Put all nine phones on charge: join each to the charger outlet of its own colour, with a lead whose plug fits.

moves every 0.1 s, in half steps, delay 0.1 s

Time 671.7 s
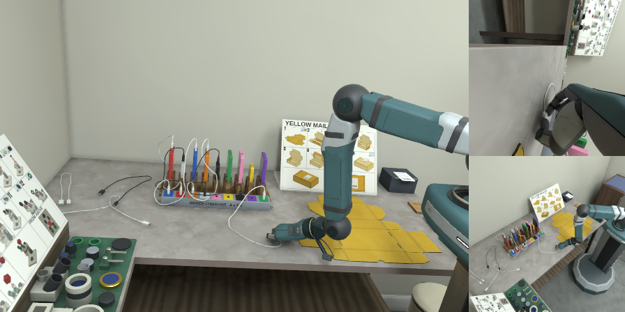C521 R556676531489562578401497488002t518534606i519558608m507545562e583554502

R500464500487506500500t500502499i501496498
R500486500t499502498
hold
hold
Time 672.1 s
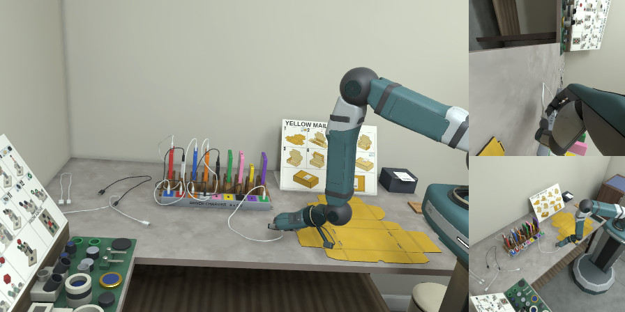C521 R556669531492568573400496493002t519533606i519557608m507545562e585543500

hold
R498470507488510503500t500503498i501494497m500500501
R494442514478518509500t500507496i501490494m500500502
R488438524474522510500t501510494i502488492m500500501
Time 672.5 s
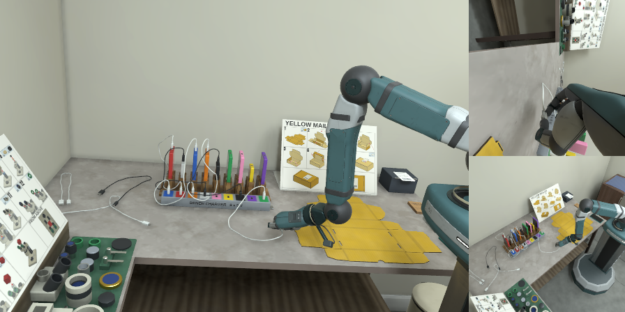C521 R556667532493570571400495495002t518534606i519557608m507545562e586540500

R479446533472524510500
R467454543474524510500t501512494i503486492m500500499
R461460551474524510500
R460464554476524509500
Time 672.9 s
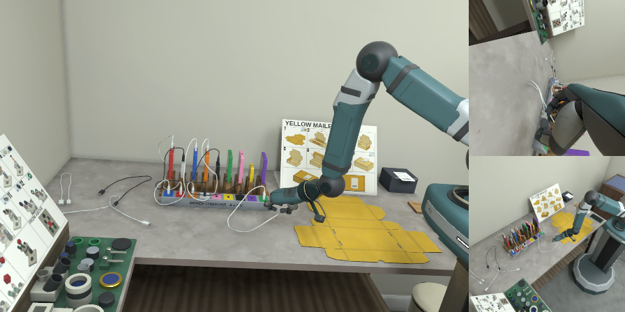C521 R551655538498583556402488514002t519534606i519557608m507545564e593526498

R458464554476524509500
R458462554476524511500
R460462556476526511500
R460464556476526511500
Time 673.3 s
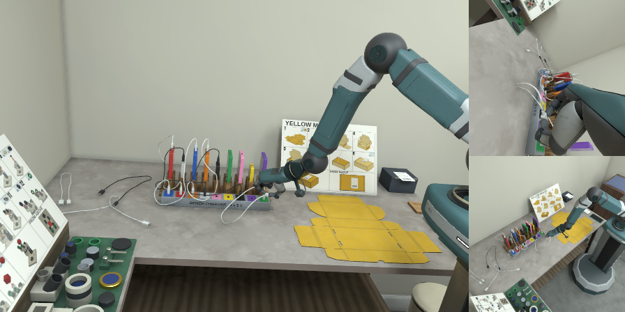C521 R542647550500592539407485535002t519533607i518557608m507545563e596521498

R460466556478524509500
R460466556478524509500
R462464555478526511500
R463464557478528511500
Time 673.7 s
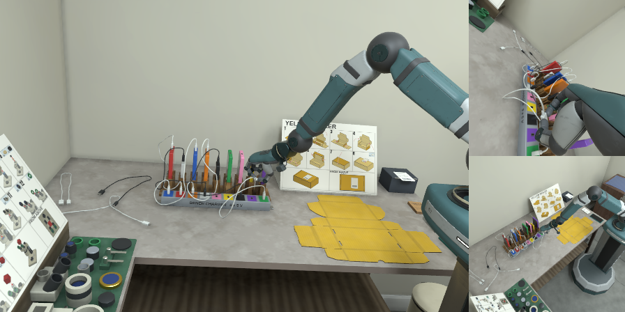C521 R534640561499598522417487555002t519533607i518557608m507545563e598521500

R463464557478528511500
R464466556480526510500
R468468553481526512500
R476476547483528513500
